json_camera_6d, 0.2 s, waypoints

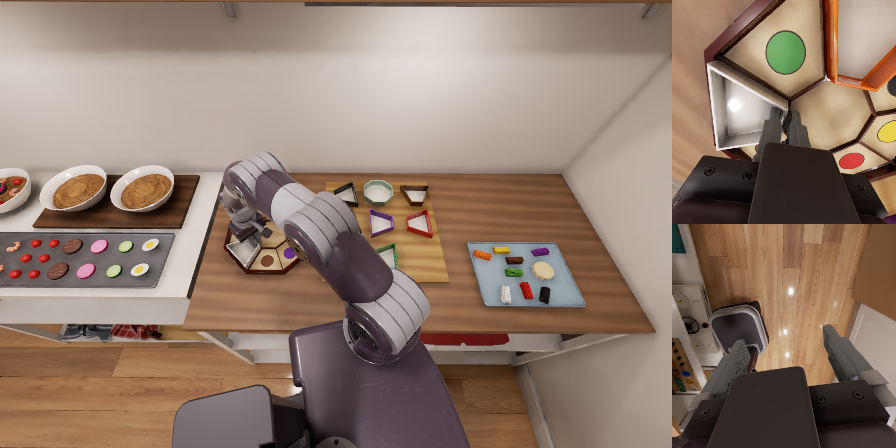R 523 675 258, 0 56 83, 21 81 -55, 94. L -268 57 939, 0 55 83, 71 -59 39, 12. Base. Head 78 56. Camera 844, 0 -56 -83
{"right": {"position": [0.523, 0.675, 0.258], "rotation": [0.978, -0.172, 0.117, 0.208, 0.811, -0.547], "gripper": 0.094}, "left": {"position": [-0.268, 0.057, 0.939], "rotation": [-0.706, -0.590, 0.391, 0.708, -0.586, 0.393], "gripper": 0.012}, "base": [0.000, 0.000, 0.000], "head": [1.362, 0.977]}

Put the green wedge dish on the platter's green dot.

{"right": {"position": [0.522, 0.675, 0.258], "rotation": [0.978, -0.171, 0.117, 0.208, 0.811, -0.546], "gripper": 0.094}, "left": {"position": [-0.267, 0.056, 0.939], "rotation": [-0.706, -0.590, 0.391, 0.708, -0.586, 0.394], "gripper": 0.017}, "base": [0.000, 0.000, 0.000], "head": [1.359, 0.977]}
